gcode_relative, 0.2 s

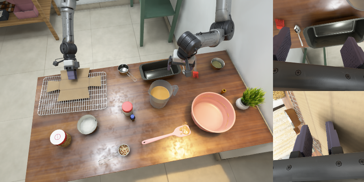R 563 -514 45, 80 20 -57, -56 -14 -82, 28. L 519 103 211, 0 0 -100, 0 -100 0, 94. Base. Camera 1028 -41 896, -45 -7 -89, -14 99 -1

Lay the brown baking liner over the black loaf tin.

T1 G91 G1 X-8.1 Y-1.2 Z7.0 A0.2 B-0.7 C0.0 S28.2
